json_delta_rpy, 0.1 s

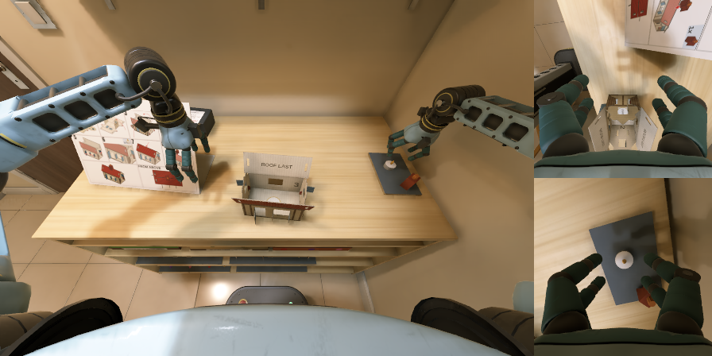R 574 -477 94, 19 -6 -98, -29 -96 0, 53, tips 18 -35 131, 19 35 131, -19 34 131, -19 -34 131. L 442 195 190, 0 0 -100, 99 -11 0, 89, tips 18 53 131, 19 -53 131, -19 -52 131, -19 52 131. Base. Head 0 54. Camera 127 -1 552, 59 0 -81, 0 -100 0

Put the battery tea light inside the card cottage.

{"right": {"position": {"x": 0.0, "y": -0.5, "z": -10.7}, "grip": 0.43, "thumb": {"thumb_x": 0.0, "thumb_y": 1.6, "thumb_z": 0.4}, "index": {"index_x": 0.0, "index_y": -2.2, "index_z": 0.0}, "middle": {"middle_x": 0.0, "middle_y": -2.2, "middle_z": 0.0}, "ring": {"ring_x": 0.0, "ring_y": 2.2, "ring_z": 0.0}}, "left": {"grip": 1.00, "thumb": {"thumb_x": 0.0, "thumb_y": 14.1, "thumb_z": -8.4}, "index": {"index_x": 0.0, "index_y": -12.4, "index_z": -7.9}, "middle": {"middle_x": 0.0, "middle_y": -12.4, "middle_z": -7.9}, "ring": {"ring_x": 0.0, "ring_y": 12.4, "ring_z": -7.9}}}
